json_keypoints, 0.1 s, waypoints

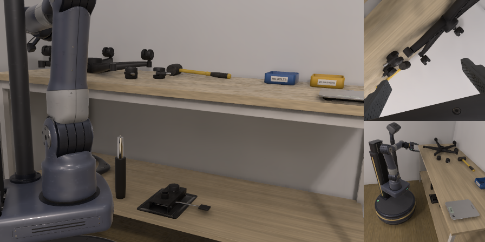R 106 430 942, 57 76 -31, -63 65 43, 110. Camera 1 -962 956, 37 91 -21, 93 -37 3
{"arm": {"points": [37.3, 339.3, 979.2, 147.0, 388.0, 914.3, 65.4, 472.5, 970.0]}}

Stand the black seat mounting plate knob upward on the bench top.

{"arm": {"points": [37.1, 339.6, 968.0, 146.8, 388.3, 903.1, 65.3, 472.9, 958.9]}}
